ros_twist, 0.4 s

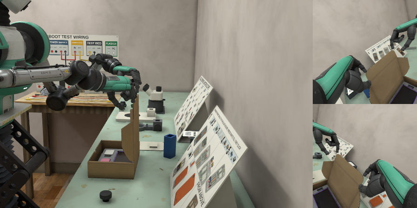R 481 -111 1050, 29 44 -85, 81 37 46, 16, tips 15 25 124, 15 69 125, 6 44 74, -10 40 66, -21 39 60. L 483 99 1050, 29 -45 -85, -79 38 -47, 16, tips 15 -25 125, 15 -68 126, 7 -43 74, -10 -40 66, -21 -39 60. Base. Camera 578 -1172 1285, 0 98 -22, 100 0 2

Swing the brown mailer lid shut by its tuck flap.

right_twist: {linear: {x: 0.038, y: 0.024, z: 0.020}, angular: {x: 0.53, y: 0.27, z: -0.37}}
right_gripper: {position: 0.016}
right_thumb: {thumb_x: 0.000, thumb_y: 0.000, thumb_z: 0.000}
right_index: {index_x: 0.000, index_y: 0.000, index_z: 0.000}
right_middle: {middle_x: 0.000, middle_y: 0.000, middle_z: 0.000}
right_ring: {ring_x: 0.000, ring_y: 0.000, ring_z: 0.000}
right_little: {little_x: 0.000, little_y: 0.000, little_z: 0.000}
left_twist: {linear: {x: 0.035, y: -0.025, z: 0.020}, angular: {x: -0.51, y: 0.30, z: 0.38}}
left_gripper: {position: 0.016}
left_thumb: {thumb_x: 0.000, thumb_y: 0.000, thumb_z: 0.000}
left_index: {index_x: 0.000, index_y: 0.000, index_z: 0.000}
left_middle: {middle_x: 0.000, middle_y: 0.000, middle_z: 0.000}
left_ring: {ring_x: 0.000, ring_y: 0.000, ring_z: 0.000}
left_little: {little_x: 0.000, little_y: 0.000, little_z: 0.000}
cmd_vel: {linear: {x: 0.000, y: 0.000}, angular: {z: 0.000}}
